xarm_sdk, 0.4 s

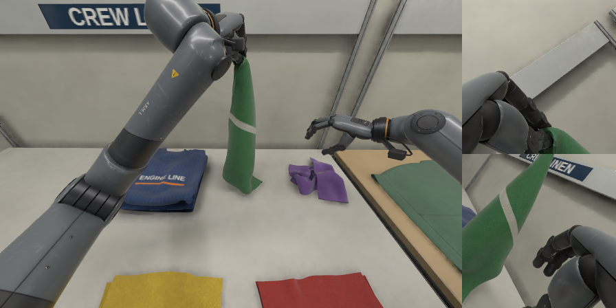R 571 -319 1048, 39 37 -84, 60 59 54, 52, tips 17 13 123, 27 81 124, 6 81 124, -16 81 121. L 644 -74 1281, 61 -36 -71, -61 35 -71, 0, tips 16 -37 124, 24 -52 125, 6 -53 125, -13 -48 121. Base. Head -5 36. Camera 138 -8 1338, 81 -7 -59, -9 -100 0
right.set_servo_cartesian([571.1, -319.3, 1047.7, 147.5, 0.4, 134.3])
right.set_gripper_position(458)
right.move_thumb(17.1, 12.9, 123.2)
right.move_index(26.7, 81.3, 124.2)
right.move_middle(5.6, 81.0, 124.4)
right.move_ring(-15.6, 80.8, 121.3)
left.set_servo_cartesian([644.1, -74.2, 1281.1, -134.9, -0.3, -119.9])
left.set_gripper_position(0)
left.move_thumb(15.8, -37.2, 123.9)
left.move_index(23.9, -51.7, 125.3)
left.move_middle(5.6, -52.6, 125.3)
left.move_ring(-12.6, -47.5, 121.3)
base.move(0.0, 0.0, 0.0)
head.move(-4.9, 36.0)

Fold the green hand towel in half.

right.set_servo_cartesian([571.0, -319.2, 1047.7, 147.5, 0.4, 134.3])
right.set_gripper_position(462)
right.move_thumb(17.0, 13.0, 123.2)
right.move_index(27.0, 81.3, 124.2)
right.move_ring(-16.1, 80.9, 121.4)
left.set_servo_cartesian([643.7, -73.8, 1281.7, -134.7, -0.7, -119.7])
left.move_thumb(23.4, -79.4, 99.7)
left.move_index(21.9, -24.6, 111.3)
left.move_middle(5.6, -39.1, 118.0)
left.move_ring(-13.1, -48.0, 120.9)
head.move(-4.9, 36.1)
